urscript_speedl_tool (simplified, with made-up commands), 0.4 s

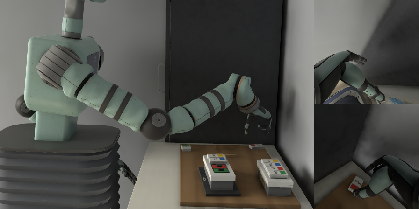R 327 373 1407, -6 93 36, 99 0 14, 36, tips 12 6 105, 12 72 106, 5 36 62. L -103 628 1661, 59 51 -62, -34 -54 -77, 81, tips 13 10 103, 18 -89 104, 3 -89 105. Base. Camera 1301, 0 20 98, 100 0 0

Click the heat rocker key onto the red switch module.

right: speedl(in_tool([0.008, 0.012, 0.015, -0.01, 0.00, -0.01]), a=5)
right: rq_move(144)
right: set_thumb([0.000, 0.000, 0.000])
right: set_index([0.000, 0.000, 0.000])
right: set_middle([0.000, 0.000, 0.000])
left: speedl(in_tool([0.000, 0.000, 0.000, 0.00, 0.00, 0.00]), a=5)
left: rq_move(0)
left: set_thumb([0.000, 0.000, 0.000])
left: set_index([0.000, 0.000, 0.000])
left: set_middle([0.000, 0.000, 0.000])
set_base([0.000, 0.000, 0.000])
